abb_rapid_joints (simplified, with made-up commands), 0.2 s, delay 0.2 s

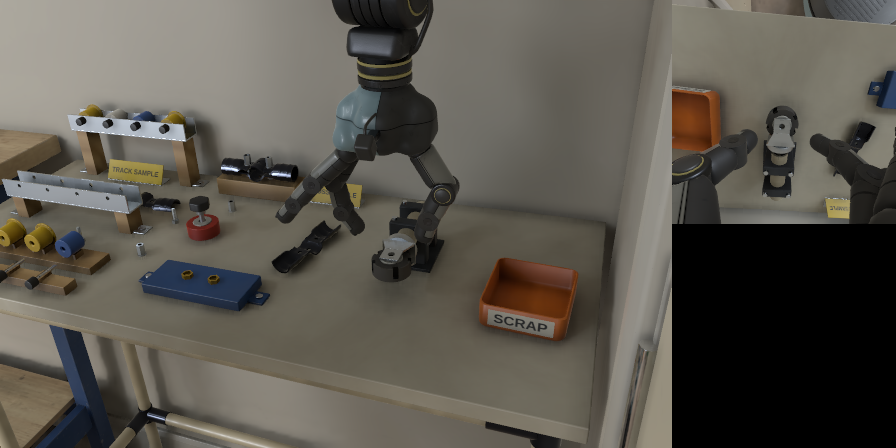R joints 26 37 35 106 -29 45 -101, 701 5 106, 0 1 -100, -59 81 0, 63, tips 0 -44 176, 30 124 157, 0 42 178, -30 124 158. Torso joints 515. Camera 272 -558 500, 46 74 -49, 83 -56 -6
MoveAbsJ [26.3,37.5,35.2,106.4,-29.3,45.1,-101.5], v10, fine, tool0;
g_MoveTo 63.2;
Set_thumb [0.0,-44.3,175.8];
Set_index [30.3,124.3,157.1];
Set_middle [0.0,42.2,178.0];
Set_ring [-30.3,123.7,157.9];
Set_torso [514.6];

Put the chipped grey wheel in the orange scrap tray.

MoveAbsJ [26.3,37.5,34.8,106.4,-29.5,44.9,-101.1], v10, fine, tool0;
g_MoveTo 63.9;
Set_thumb [0.0,-44.7,175.8];
Set_index [30.3,124.4,157.0];
Set_middle [0.0,42.6,178.0];
Set_ring [-30.3,124.9,156.6];
